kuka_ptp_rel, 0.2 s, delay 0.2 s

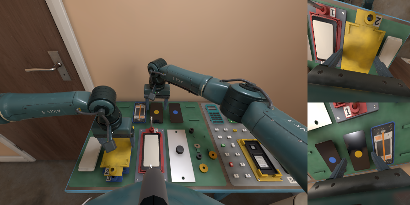R joints 77 2 -82 50 -104 86 -132, 570 -13 47, 0 1 -100, 2 100 1, 73. L joints 79 41 -91 122 -102 87 -99, 359 125 71, 1 -1 -100, 0 100 -1, 91. Torso joints 374. Base. Head 0 43. Camera 112 0 504, 73 0 -68, 0 -100 0

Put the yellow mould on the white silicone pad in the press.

R: PTP_REL {A1 0.01, A2 -0.01, A3 -0.01, A4 0.05, A5 -0.02, A6 0.02, A7 0.07}
L: PTP_REL {A1 1.88, A2 -7.80, A3 1.66, A4 -3.70, A5 2.44, A6 2.09, A7 3.99}
L: GRIP(81.6)
